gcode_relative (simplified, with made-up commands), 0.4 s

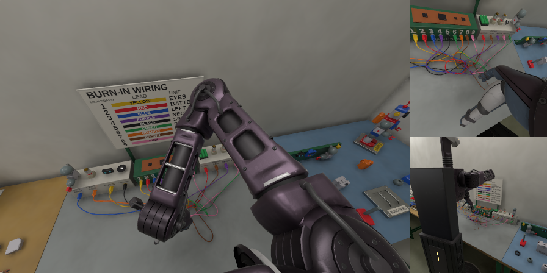R 274 -5 202, -8 43 -90, 39 -82 -43, 81, tips 13 -10 103, 20 89 104, 6 90 105, -8 34 55, -18 33 50. Base. Head -28 46. Camera 122 -40 713, 61 -33 -72, -47 -88 0

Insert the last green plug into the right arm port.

M2
